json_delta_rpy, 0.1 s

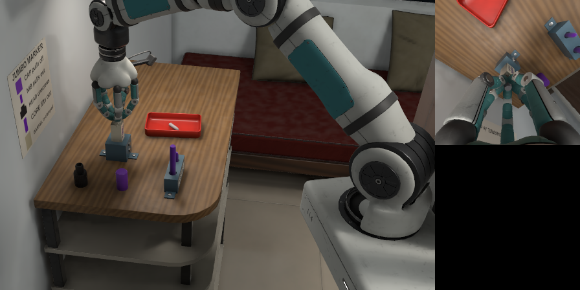R 495 -497 125, 0 0 -100, 51 86 0, 9, tips 0 -12 146, 13 -4 146, 8 11 147, -7 10 147, -11 -4 147. Camera 522 640 813, -20 -80 -57, -98 21 5

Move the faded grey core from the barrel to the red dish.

{"arm": {"position": {"x": 0.5, "y": -0.5, "z": 10.3}, "grip": 0.00}}
